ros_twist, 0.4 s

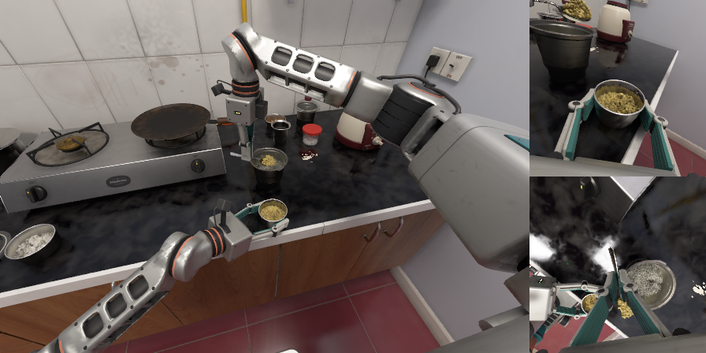R 635 -93 143, 1 3 -100, 84 -55 -1, 6. L 496 -132 23, 44 -85 -30, -89 -46 0, 74. Camera 134 -20 515, 72 -18 -67, -24 -97 0

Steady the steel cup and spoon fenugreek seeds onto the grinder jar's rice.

right_twist: {linear: {x: 0.061, y: -0.019, z: 0.030}, angular: {x: 0.55, y: -0.29, z: 0.17}}
right_gripper: {position: 0.000}
left_twist: {linear: {x: 0.000, y: 0.000, z: 0.000}, angular: {x: 0.00, y: 0.00, z: 0.00}}
left_gripper: {position: 0.066}
